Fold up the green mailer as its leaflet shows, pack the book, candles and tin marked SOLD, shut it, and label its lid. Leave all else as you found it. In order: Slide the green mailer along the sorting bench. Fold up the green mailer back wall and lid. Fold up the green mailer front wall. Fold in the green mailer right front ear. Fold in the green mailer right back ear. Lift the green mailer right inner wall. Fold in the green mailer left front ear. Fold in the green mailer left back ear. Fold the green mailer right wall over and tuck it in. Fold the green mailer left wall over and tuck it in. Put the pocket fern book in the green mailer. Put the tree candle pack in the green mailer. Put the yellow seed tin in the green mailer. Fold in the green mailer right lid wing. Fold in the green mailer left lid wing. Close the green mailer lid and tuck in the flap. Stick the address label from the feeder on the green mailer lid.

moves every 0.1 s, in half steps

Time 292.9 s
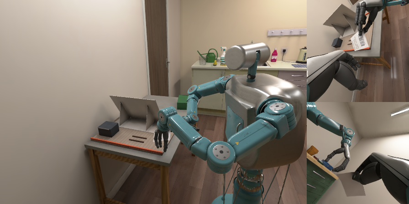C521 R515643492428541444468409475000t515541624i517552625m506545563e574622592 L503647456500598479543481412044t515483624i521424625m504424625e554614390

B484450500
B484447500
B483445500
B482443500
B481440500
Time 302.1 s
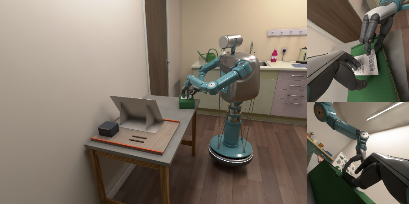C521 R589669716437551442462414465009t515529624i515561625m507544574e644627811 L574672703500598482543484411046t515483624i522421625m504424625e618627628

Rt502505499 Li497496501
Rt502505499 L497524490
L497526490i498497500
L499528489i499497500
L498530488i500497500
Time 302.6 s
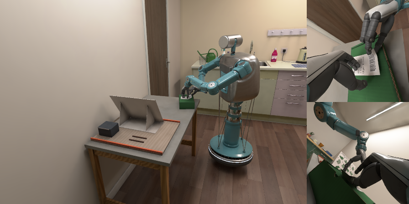C521 R589669716437551442462414465006t515532624i515561625m507544574e644627812 L573672703499598483543485411045t515483624i520422625m504424625e618627628

R505500502 Li500497501
R507498505t500500501 L495528487i500498501
R508498507t499498501 L494528485i500498501
R510498506 L494528485i500498501
R509498504
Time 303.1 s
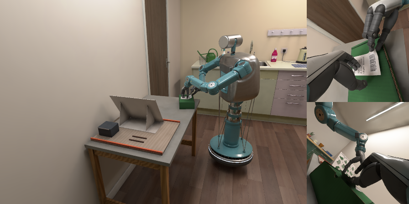C521 R592669718437551442462414465005t516533624i515561625m507544574e645627813 L573672703499599483543485411045t515483624i521423625m504424625e618627628

R509498504 L496528484
R510498506 Li500498501
R510500506 Li500499501
R505500502
Li499499501
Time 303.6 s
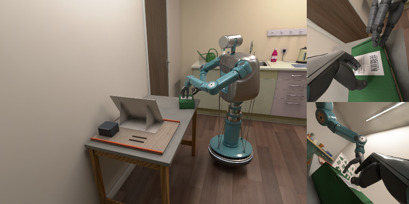C521 R595668719437551442462414465005t516532624i515561625m507544574e647626815 L573672703499599483543485411045t515483624i522423625m504424625e618627628

hold
Li498500501
hold
hold
R496502500
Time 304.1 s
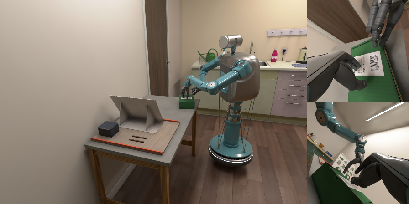C521 R595668719437551442462414465005t516532624i515561625m507544574e647626815 L573672703499599483543485411045t515483624i521423626m504424625e618627628

R495502498 Li499500501
R495502498
hold
hold
Li499500500
R500494509t500494500i500506500 L498520488490494499500i499501500
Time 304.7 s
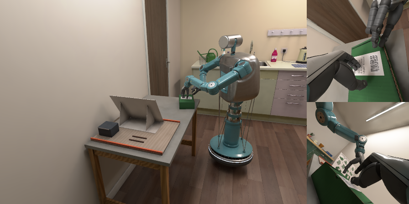C521 R595668719437551442462414465006t516532624i515561625m507544574e647626815 L573672703499599483543485411045t515483624i521423626m504424625e618627628

R506480524t500488500i500512500e510474522 L502504495490486499500
R512470539t500484500i500516500 L513492502492484498500
R516466551t500482500i500518500 L526484506495488498500
R521468561t500482500i500518500 L540482506
R522468570t500483500i500517500 L553492501i501500499e503502485
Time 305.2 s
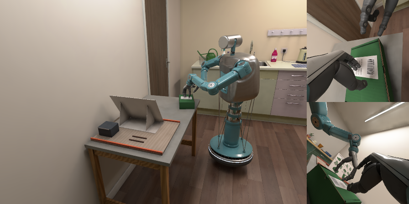C521 R599660732437552442462414465042t515508625i515586625m507544574e654616823 L579669704502598480551481416044t515483624i520424626m504424625e618628628

R521472573 L558500498
R520474571 L560500497
R516480555 L549506499499498498500
R510490531 L527514499
R502498512 L509524500
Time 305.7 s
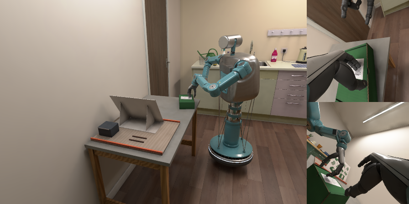C521 R603654746437552442462414465054t515500625i515594625m507544574e667605830 L591670704502598479552481416044t515483624i521424625m504424625e620630625

R499500503 L502526499
L494520501
L483514502i500499501
L473514501i500497501
L469512501i499494502
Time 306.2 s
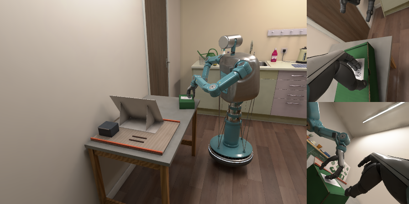C521 R603654746437551442462414465054t515500625i515594625m507544574e667604830 L589673705502598480551482416040t515483624i521430624m505426624e621631626

L469512501i499491502
L469512501i499489502m499497501
L468512499i500487502m499496501
L467512502i500485503m499496502
L467512502i500484502m500496502
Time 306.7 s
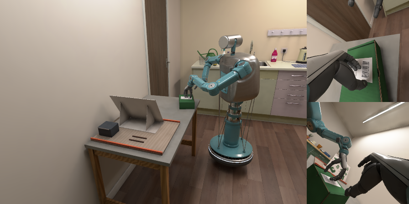C521 R603654746437551442462414465054t515500625i515594625m507544574e667604830 L581673706502598480551482416040t515483624i521431625m504425625e619629629

L469514501i500482502m500496502
L468516499i500482501
L466516500i500482501m500496501
L466518500i499482501
L469518501i499482501
